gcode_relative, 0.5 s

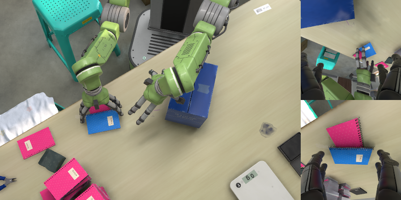R 657 -189 49, 27 12 -96, -39 92 0, 126, tips 18 -74 147, 18 74 147, -18 75 147, -18 -74 147. L 594 -29 185, -9 -37 -93, 97 -23 0, 126, tips 18 99 131, 18 -104 128, -18 -81 144, -18 81 144. Camera 926 32 1148, -31 -4 -95, -20 98 2

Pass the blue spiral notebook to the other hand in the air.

T1 G91 G1 X0.8 Y1.5 Z0.0 A0.0 B0.0 C0.0 S125.8
T1 M100 (thumb) 0.0 -2.5 -1.5
T1 M100 (index) 0.0 3.0 -1.5
T1 M100 (middle) 0.0 3.0 -1.5
T1 M100 (ring) 0.0 -3.0 -1.5
